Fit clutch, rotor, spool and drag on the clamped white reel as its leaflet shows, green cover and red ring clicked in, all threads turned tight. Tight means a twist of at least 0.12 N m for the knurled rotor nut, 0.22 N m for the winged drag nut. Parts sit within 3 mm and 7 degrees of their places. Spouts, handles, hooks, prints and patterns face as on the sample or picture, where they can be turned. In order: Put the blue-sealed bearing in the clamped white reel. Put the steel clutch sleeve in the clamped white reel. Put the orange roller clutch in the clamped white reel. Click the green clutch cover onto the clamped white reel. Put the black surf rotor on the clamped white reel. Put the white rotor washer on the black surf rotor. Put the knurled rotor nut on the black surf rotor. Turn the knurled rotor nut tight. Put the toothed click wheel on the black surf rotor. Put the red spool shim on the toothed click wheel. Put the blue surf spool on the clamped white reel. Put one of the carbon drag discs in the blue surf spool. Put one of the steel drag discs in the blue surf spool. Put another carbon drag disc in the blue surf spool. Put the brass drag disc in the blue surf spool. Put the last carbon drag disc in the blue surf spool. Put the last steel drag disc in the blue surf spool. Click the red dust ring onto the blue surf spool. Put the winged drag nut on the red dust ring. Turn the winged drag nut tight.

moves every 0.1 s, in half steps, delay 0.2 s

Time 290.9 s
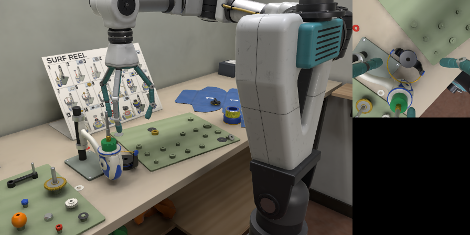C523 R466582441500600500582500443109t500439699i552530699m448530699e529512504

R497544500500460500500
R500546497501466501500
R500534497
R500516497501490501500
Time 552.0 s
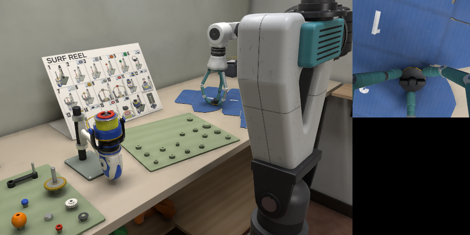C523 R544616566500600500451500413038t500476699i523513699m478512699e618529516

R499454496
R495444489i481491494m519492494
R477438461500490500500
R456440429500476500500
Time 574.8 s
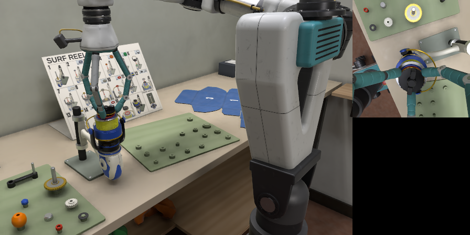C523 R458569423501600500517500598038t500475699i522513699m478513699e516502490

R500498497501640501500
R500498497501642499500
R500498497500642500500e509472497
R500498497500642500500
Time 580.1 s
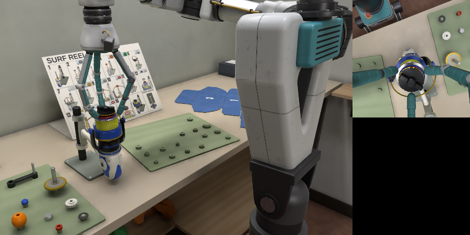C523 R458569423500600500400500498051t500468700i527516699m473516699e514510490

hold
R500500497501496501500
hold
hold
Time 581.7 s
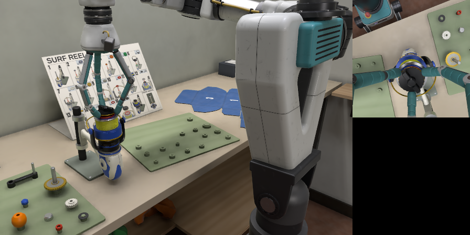C523 R458569423500600500402500517039t500475699i523513699m479514699e514508490

R500498497500640500500
R500498497500640500500
R500498497500638500500
R500498497500638500500
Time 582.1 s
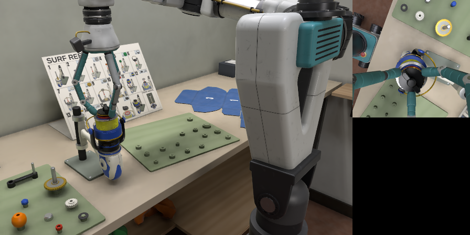C523 R458569423500600500444500583038t500475699i523513699m478513699e515506490

R500498497500638500500e508480503
R500498497500640500500
R500498497500640500500
R500498497500640500500
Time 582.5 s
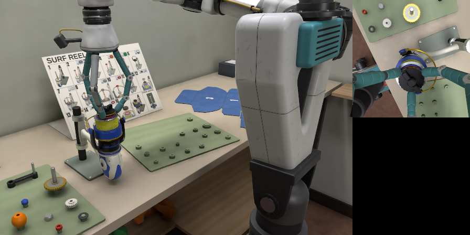C523 R458569423501600500521500598038t500475699i523513699m478513699e515504490

R500498497500638500500
R500498497500638500500
R500498497500638500500i486494496e509472497
R500498497500640500500
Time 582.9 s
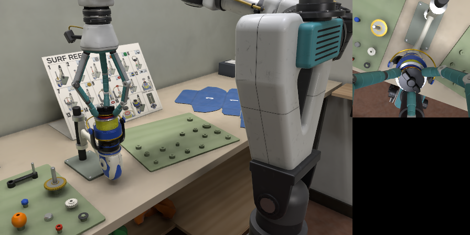C523 R458569423500600499585500553038t500475699i523513699m478513699e516500490

R500498497501640499500
R500498497500640500500
R500498497500640500500
R500498497500638500500
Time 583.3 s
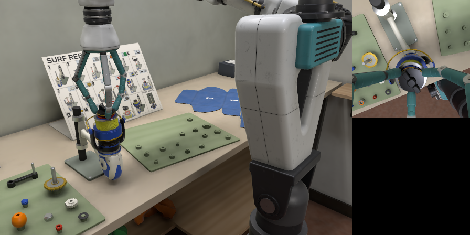C523 R458569423500600499597500475038t500475699i522513699m478513699e518495489

R500498497500638500500
R501498496500638500500
R501498496500640500500e510460487
R501498496500640500500i487492496
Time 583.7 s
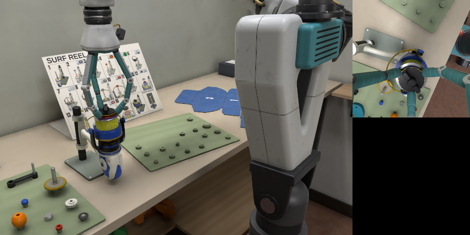C523 R458569423500600499549500413038t500475699i522514699m478513699e519490488

R500498497500640500500
R500498497500614500500
R500498497500572500500
hold
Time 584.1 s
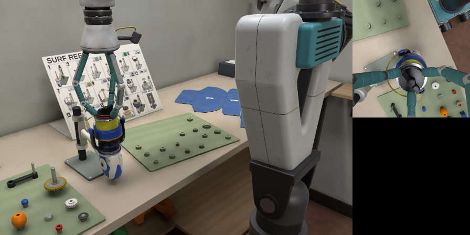C523 R458569423499600500471500404038t500475699i522513699m478513699e520483485

hold
hold
hold
R500498497500496500500t500508498i490495497m510494497
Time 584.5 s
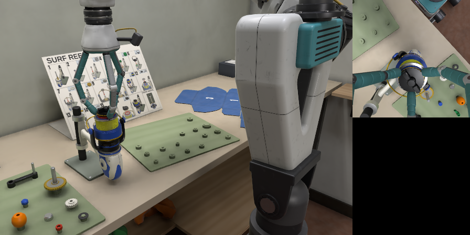C523 R458569423499600500451500413038t500475699i522513699m478513699e521480484

R500498497500490500500t500503499i497498499m503498499
R500498497500466500500t500499500i501500500m499500500
R500498497500440500500t500499500i501500500m499501500
R500498497500408500500t500498500i501501500m499501500
R500498497500386500500t500498500i502501500m499501500
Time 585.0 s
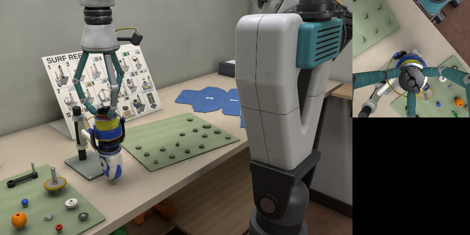C523 R458569423499600500457500410041t500473699i523514699m477513699e521481485

R500498497500372500500t500497500i503501500m498502500
R500498497500366500500
R500498497501364501500t500498500m498501500
R500500497501364501500
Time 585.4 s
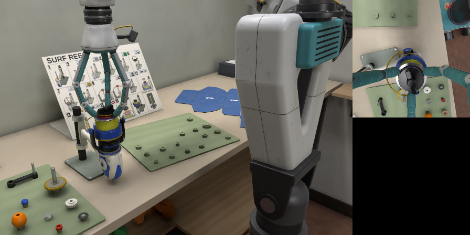C523 R458569423500600499515499401046t500471699i526515699m475515699e520486487

R499500496501364501500m499500500
R500498497501364499500
R500498497501364499500e493524504
R501498496500364500500
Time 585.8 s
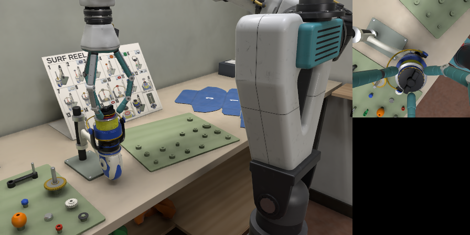C523 R458569423500600499581500441049t500469699i527515699m473516699e518493489

R501500496500364500500
R500500497500364500500i501501500
R500498497500364500500
R500498497500364500500
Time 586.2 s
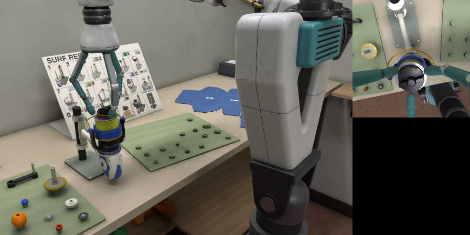C523 R458569423500600499599500516049t500469699i527515699m473516699e517497490

R500498497500364500500
R500498497500364500500
R500498497500364500500
R501498496500364500500
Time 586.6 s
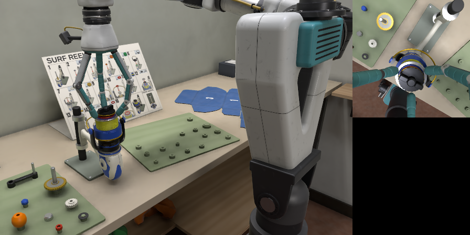C523 R458569423501600500558500581050t500469699i528516699m473516699e516501490

R500498497500364500500
R500498497500364500500
R500498497500364500500
R500500497500364500500
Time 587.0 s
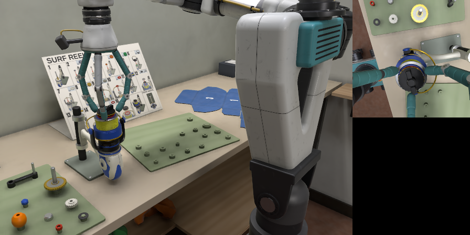C523 R458569423501600500483500599050t500469699i528516699m473516699e515505490

R500500497500364500500e500510503
R501498496500362500500
R500498497500362500500
R500498497500370500500
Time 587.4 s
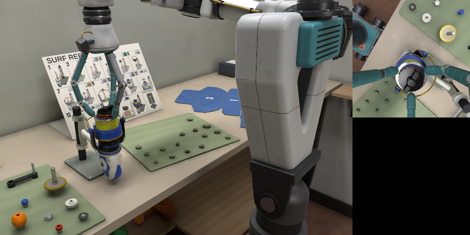C523 R458569423500600500418500558050t500469699i528516699m473516699e514508490

R500500497500408500500
hold
R500498497500482500500
hold
